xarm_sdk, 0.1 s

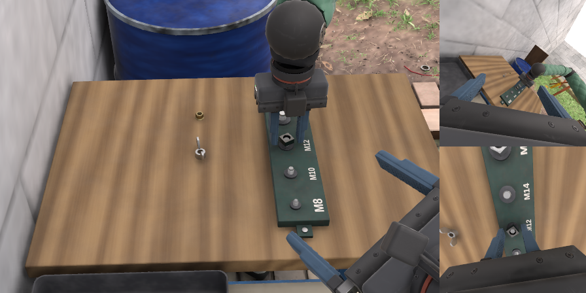R 647 -338 891, 0 0 -100, -99 12 0, 34. L 726 32 1135, 26 -94 -23, -86 -33 40, 110. Camera 931 389 1575, -16 -72 -68, -97 24 -1
right.set_servo_cartesian([646.6, -338.2, 890.6, 179.9, 0.1, -97.1])
right.set_gripper_position(266)
left.set_servo_cartesian([725.7, 31.8, 1134.7, 119.7, -62.9, -11.4])
left.set_gripper_position(850)

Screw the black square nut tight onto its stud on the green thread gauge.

right.set_servo_cartesian([646.9, -338.3, 890.6, 180.0, -0.2, -69.6])
left.set_servo_cartesian([725.7, 31.7, 1134.6, 119.7, -63.0, -11.3])
